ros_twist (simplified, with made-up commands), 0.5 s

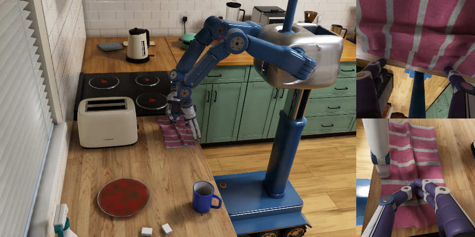R 625 36 20, 16 60 -79, 98 0 20, 0, tips 0 -6 146, 12 4 147, -12 7 148. L 552 138 19, -22 4 -97, 15 -99 -8, 119, tips 0 69 146, 12 -68 147, -12 -67 147. Camera 908 1398 931, -18 -82 -54, -98 19 5

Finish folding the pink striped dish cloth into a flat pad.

right_twist: {linear: {x: -0.001, y: 0.000, z: 0.011}, angular: {x: 0.00, y: 0.00, z: 0.00}}
right_gripper: {position: 0.000}
right_thumb: {thumb_x: 0.000, thumb_y: 0.024, thumb_z: -0.014}
right_index: {index_x: 0.000, index_y: -0.018, index_z: -0.010}
right_middle: {middle_x: 0.000, middle_y: -0.018, middle_z: -0.010}
left_twist: {linear: {x: 0.000, y: 0.000, z: 0.000}, angular: {x: 0.00, y: 0.00, z: 0.00}}
left_gripper: {position: 0.120}
left_thumb: {thumb_x: 0.000, thumb_y: 0.001, thumb_z: 0.002}
left_index: {index_x: 0.000, index_y: 0.000, index_z: 0.000}
left_middle: {middle_x: 0.000, middle_y: 0.000, middle_z: 0.000}
